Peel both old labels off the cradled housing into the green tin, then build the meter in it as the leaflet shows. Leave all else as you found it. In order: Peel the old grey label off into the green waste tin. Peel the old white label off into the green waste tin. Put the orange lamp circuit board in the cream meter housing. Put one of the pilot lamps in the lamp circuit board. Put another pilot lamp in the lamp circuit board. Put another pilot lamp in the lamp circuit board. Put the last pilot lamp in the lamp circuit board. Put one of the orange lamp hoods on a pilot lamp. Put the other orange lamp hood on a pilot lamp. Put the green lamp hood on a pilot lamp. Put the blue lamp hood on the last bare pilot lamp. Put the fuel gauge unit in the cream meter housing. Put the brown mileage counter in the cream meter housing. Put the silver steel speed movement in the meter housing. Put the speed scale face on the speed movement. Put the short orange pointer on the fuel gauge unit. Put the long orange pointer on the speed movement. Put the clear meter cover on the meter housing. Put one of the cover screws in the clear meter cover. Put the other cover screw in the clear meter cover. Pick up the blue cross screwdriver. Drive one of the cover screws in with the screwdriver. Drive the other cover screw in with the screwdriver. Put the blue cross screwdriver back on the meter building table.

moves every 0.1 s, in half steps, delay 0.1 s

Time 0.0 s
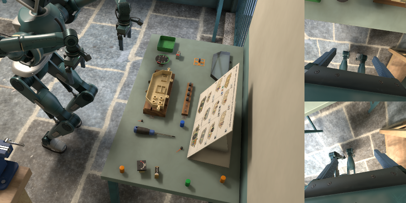C547 R414767534500600500471500404110e342711515 L467776612500600501471501404110e443733682

hold
R500496500 L500496500
R500484500e500484500 L500484500e500484500
R500470500e500468500 L500470500e500468500
R500458500e500460500 L500458500e500458500
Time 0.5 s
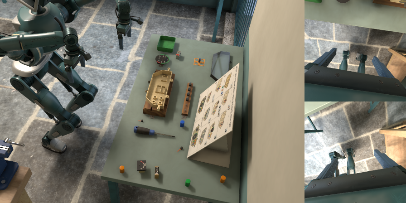C547 R414763534500600500471500404110e342708515 L467772612500600501471501404110e443730682

R500448500e499456502 L500448500e498456499
R500450500e499456502 L500450500e498456499
R499458502e500458500 L500458500e500458500
R500460500e500458500 L500460500e500458500
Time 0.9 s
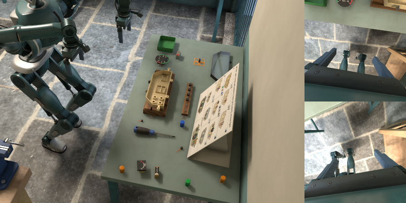C547 R414752534500600500471500404110e342698516 L467761612500600501471501404110e443720681

R500458500e500458500 L500458500e500458500
R500460500e500460500 L500460500e500460500
R500462500e500460500 L500462500e500462500
R500464500e500462500 L500464500e500462500
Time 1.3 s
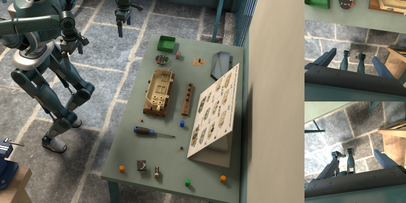C547 R414743534500600500471500404110e342689516 L467752612500600501471501404110e443711681

R500466500e501462498 L500466500e502464501
R500476500e502466496 L500474500e503468504
R500490500 Le501482503
hold
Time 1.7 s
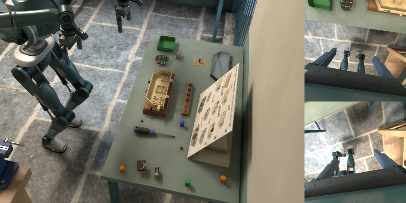C547 R414738534500600500471500404110e342682515 L467747612500600501471501404110e444704682

hold
hold
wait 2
R499500497
R495498493500502500500
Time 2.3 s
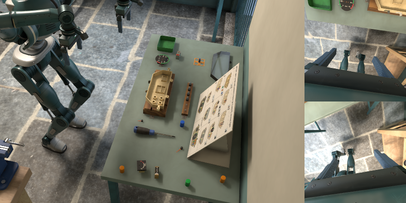C547 R414738534500600500471500404110e342683515 L467747612500600501471501404110e443704682

R489498483498506499500
R484500475496510498500e476500498
R478500470496512498500e470502497
R472500464498514499500e463506496
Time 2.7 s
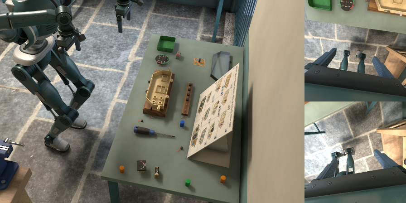C547 R412738531501600499467499406110e339683515 L467747612500600501471501404110e443704682

R466502458498516499500e458510493
R461506456496516498500e454516493
R456510455498518499500e449520493
R452514455501520498500e448524492
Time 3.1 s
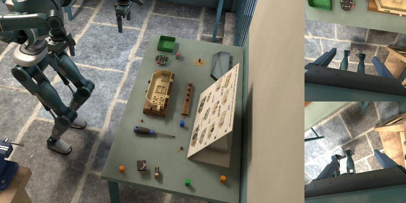C547 R404739521502600497455498411110e327687513 L467747612500600501471501404110e443704682

R451518457501520498500e447530489
R450524463503518499500e448538487
R451532469504518500500e452542487
R454538475504516500500
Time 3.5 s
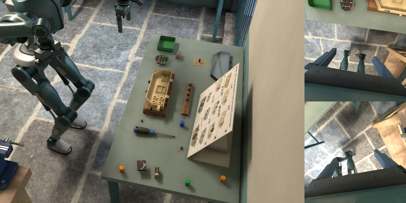C547 R393744512503600499442501418110e315695510 L467747612500600501471501404110e443704682

R460542482504514500500
R466546491506512501500e467558484
R472550501509508500500e476564482
R482550508509504500500e482562483
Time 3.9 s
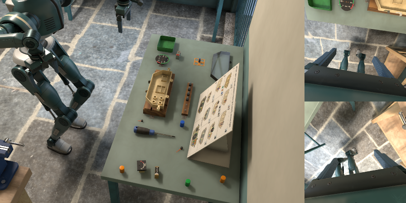C547 R385753509503600504434505425110e307708507 L467747612500600501471501404110e443704682

R488548514506500501500e494560483
R496548520505498503500e501558482
R502544526505496503500e512556482
R507540529504494502500e517554482
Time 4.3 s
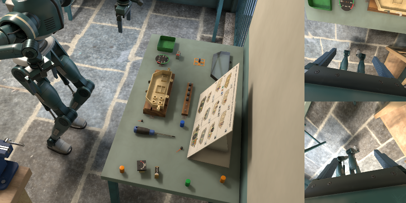C547 R383764513503600509434508425110e307721503 L467747612500600501471501404110e443704682

R512534532502490501500e519546483
R514530533500488500500e527538485
R515526531497488501500e529534484
R515522531497488501500e531528485
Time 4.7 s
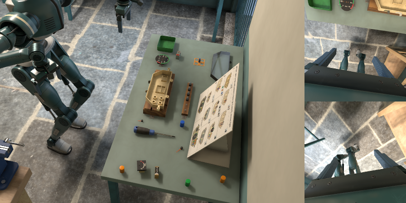C547 R385771519501599510440509421110e311728500 L467747612500600501471501404110e443704682

R514516528496490500500e532518488
R513512526496490500500e530514491
R513510523496490500500
R511508517493490501500
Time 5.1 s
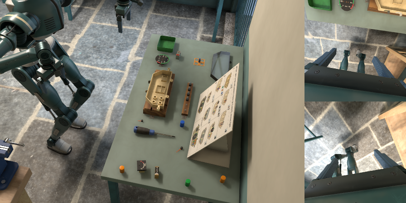C547 R388775526500600506447505415110e319734497 L467747612500600501471501404110e443704682

R508504514493490501500
R507504513496492500500
R506502510496496500500e513498498
R503502506496496500500e510494499 Le500496500
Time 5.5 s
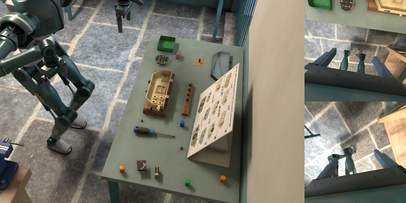C547 R390776529500600502453501412110e324735496 L467747612500600501471501404110e443704682

R503502504
hold
hold
hold
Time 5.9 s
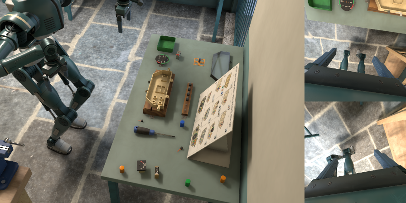C547 R391776530500600500454500411110e324734496 L467747612500600501471501404110e443704682

R507502488500504500500 L490510506500496500460
R518504471500508500500 L478524515500492500460
R532506449500512500500 L460544526500488500460
R544508428500516500500 L448560533500484500460
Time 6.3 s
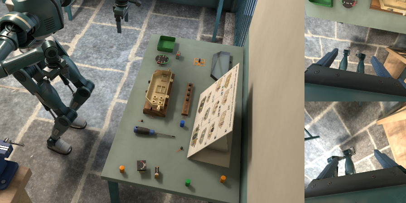C547 R395777523500600500449500414110e326735496 L462752615501600501476501403091e444705687

R549510420500518500500 L440566538499482502460
R550510418500520500500e529500498 L439568540499480502460e499514531
R552510417500520500500 L439568540500480500460e498522545
R551508419499518497500 L439568540500480500460e499526543
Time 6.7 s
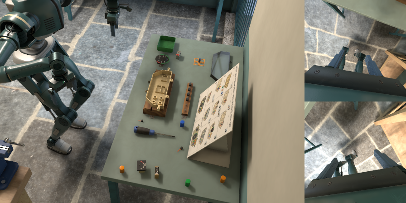C547 R406779505499600501437500422110e332735495 L449767624501600500491501400055e444710698

R544508428498516499500 L439568540499480502460e497524539
R535506440498514499500 L440566538499482502464e496520532
R526504457498510499500 L447558535499484502500e497520526
R515502476500506500500 L455548528500486500500
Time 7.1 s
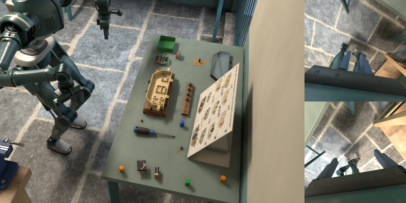C547 R414781492500600500430500429110e339736495 L436782632500600500505500400019e443715706

R508502490 L469534519500490500500
L483522511
L493510505502498501500
hold
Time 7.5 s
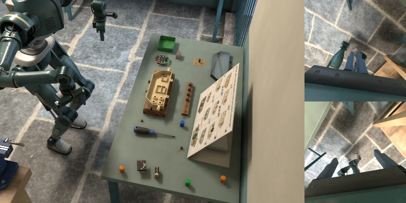C547 R415781491500600501429500430110e340736495 L432787635500600500510500400010e443717707

hold
hold
B502499500
B506496501
R501500498 B513491502
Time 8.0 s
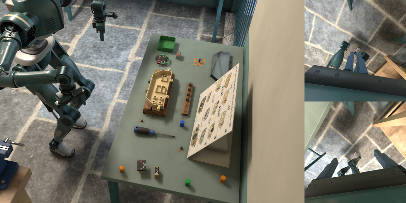C547 R415781491500600500429500430110e341736494 L432787635500600500510500400010e444717706

B520486503
B527482504
B533478505
B538474506
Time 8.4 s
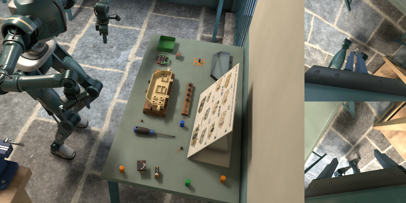C547 R424781482500600500430500429110e351736483 L439787626500600500511500401010e452717697

B542471507
B546468507
B549466507
B551465508
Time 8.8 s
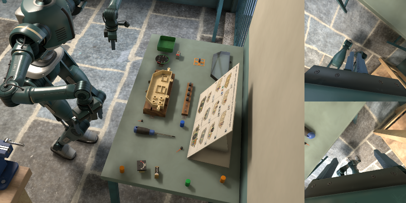C547 R442781465500600500431500428110e370736464 L454787610500600500513500401010e466717680

B552465508
B553464508
B553464508
L500500500 B551465508
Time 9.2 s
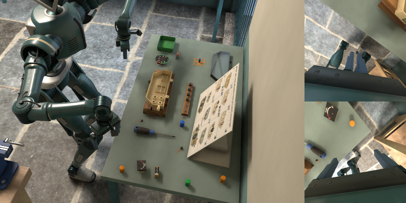C547 R464781446500600500433500426110e392736443 L472787590500600500515500401010e482717661

B548467507
B545470507
B542472507
B537475506
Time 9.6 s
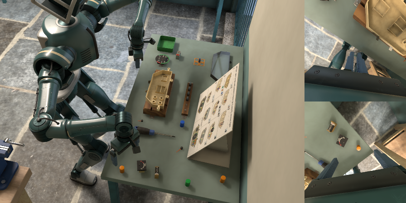C547 R484781429500600501435500424110e412736425 L489787573500600501518501402010e497717645

B531479504
B525483503
B518487503
B512492502
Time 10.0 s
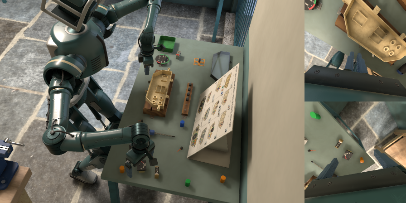C547 R496781419500600501435500424110e421736416 L499787564500600501519501402010e504717637

B506496501
hold
hold
hold
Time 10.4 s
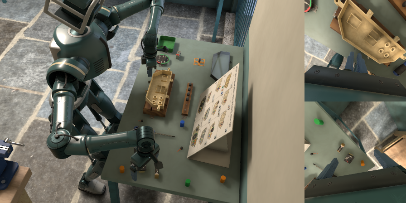C547 R499781416500600501436500423110e424736413 L502787561500600501519500402010e507717634

hold
L496516500
L490530501
L489530503500498500500
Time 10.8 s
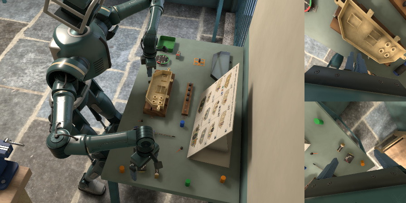C547 R499781416500600500436500423110e424736413 L501790562500600501519501402010e507718634

L491524500
L496514500
L497504501499500502500
hold
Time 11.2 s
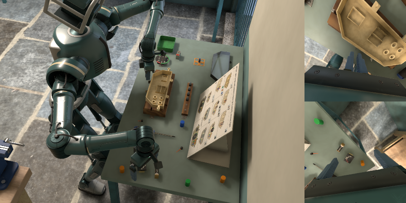C547 R499781416500600500436500423110e424736413 L500794562500600501520501402010e508720633

hold
hold
L501512498
L503524499501500498500
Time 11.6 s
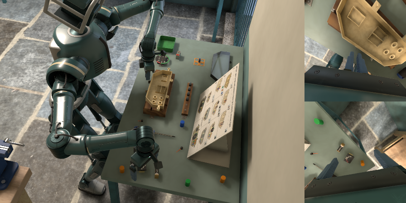C547 R499781416500600500436500423110e424736413 L500794562500600500520500402010e508721634

L503530499
L500528500
L498526499
L500520500
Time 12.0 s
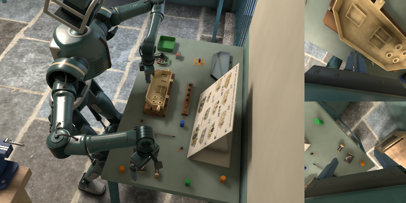C547 R499781416500600500436500423110e424736413 L500800562500600501520501402010e509723633

L500510500
hold
L500500500
L500500500500500500490
hold
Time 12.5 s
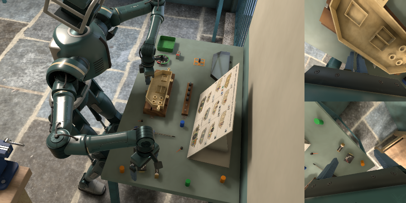C547 R499781416500600500436500423110e424736413 L500802562500600501520500402010e509725632

hold
hold
hold
hold
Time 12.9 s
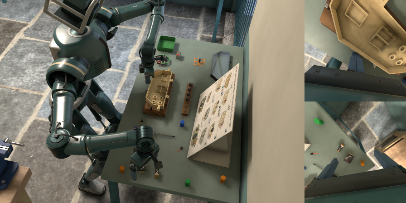C547 R499781416500600500436500423110e424736413 L500802562500600501520501402000e509725632

hold
hold
L499500502498510499500
L495500504497520501500
L492500507499530502500
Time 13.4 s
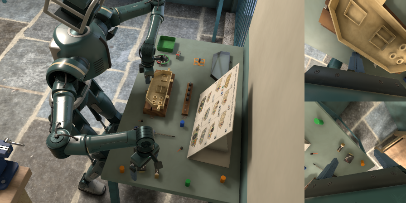C547 R499781416500600500436500423110e424736413 L499802562500600499513499401000e509725633

L488500509500538500500e496492503
L485500510500538500500
L485500510500532500500
L488500509500524500500
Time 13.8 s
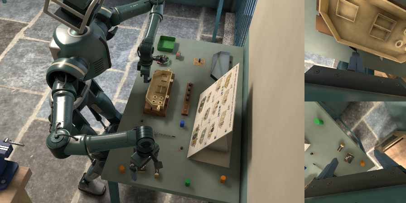C547 R499781416500600500436500423110e424736413 L496802564500600499486499401000e508724635

L492500507500516500500
hold
hold
hold
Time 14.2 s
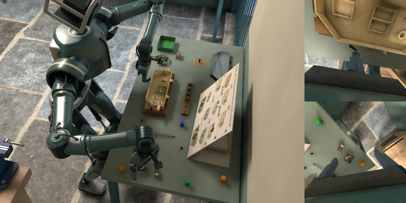C547 R499781416500600500436500423110e424736413 L495802565500600499479499402000e508724636

L501488507500498500500
L505472521500496500500
L513458543501492498500
L520454563501490498500
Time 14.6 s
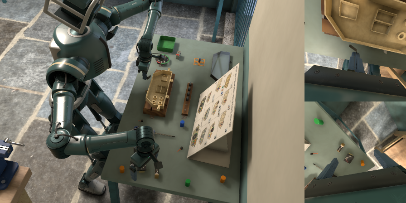C547 R499781416500600501436500423110e424736413 L497797570500600500482500402000e504722642

L522466581500488500500
L525482591500488500500
L527494597502488501500e416516582
L527500597502488501500
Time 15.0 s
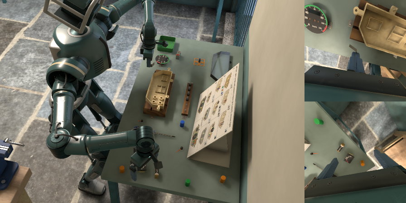C547 R499781416500600501436500423110e424737413 L502792589500600499491499400000e487724662

L528500595503488499500
L528500595503488499500
L529500596501488498500
L529500596501488498500
